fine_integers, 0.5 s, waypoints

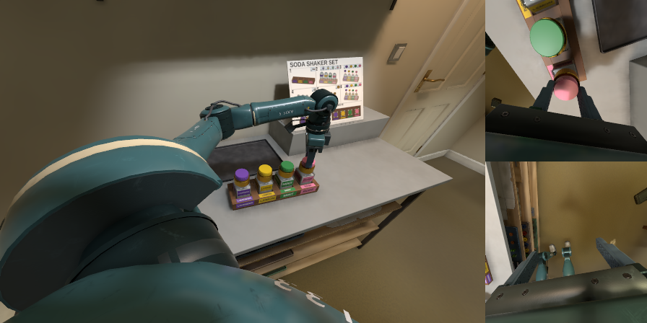R 516 -220 280, 0 0 -100, 0 -100 0, 110. L 543 292 137, 5 -5 -100, 79 61 1, 45. Base. Head 54 40. Camera 80 69 511, 45 62 -64, 81 -59 0
51619,-21959,27989,31415,-1,8,11000,54299,29250,13739,13631,27571,-403,4454,0,0,0,9368,6969

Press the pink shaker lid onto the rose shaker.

51613,-21960,27998,31419,0,8,11000,54284,29219,12881,13870,28019,91,3458,0,0,0,9344,6965
